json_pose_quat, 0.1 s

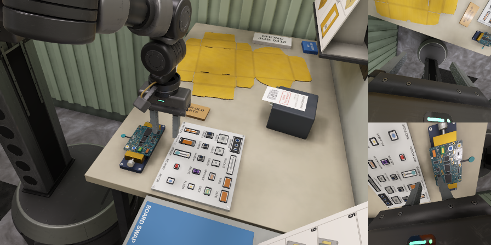R 496 -200 51, 1 0 -100, -100 8 -1, 41. L 362 136 308, 0 0 -100, 0 -100 0, 110. Base. Camera 637 -710 530, -14 75 -65, 98 21 4
{"right": {"position": [0.496, -0.200, 0.051], "rotation": [0.002, -0.678, 0.735, -0.004], "gripper": 0.041}, "left": {"position": [0.362, 0.136, 0.308], "rotation": [0.000, 1.000, 0.000, 0.000], "gripper": 0.110}, "base": [0.000, 0.000, 0.000]}

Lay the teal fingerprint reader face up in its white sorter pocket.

{"right": {"position": [0.449, -0.213, 0.051], "rotation": [0.000, -0.678, 0.735, 0.000]}, "base": [0.000, 0.000, 0.001]}
